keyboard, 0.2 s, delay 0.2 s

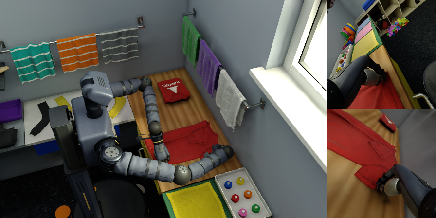R 287 1579 1103, 0 100 -1, -15 1 99, 0, tips 16 40 125, 22 51 126, 6 49 126, -13 47 122, -28 49 109. L -32 1579 1063, 1 100 -3, -36 3 93, 0, tips 16 -40 125, 22 -52 126, 6 -51 125, -12 -47 122, -28 -49 110. Base. Camera 2397, 0 73 69, 100 1 0

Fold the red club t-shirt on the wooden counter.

R> a1 r13 w4 L> r7 w2 k3 l1
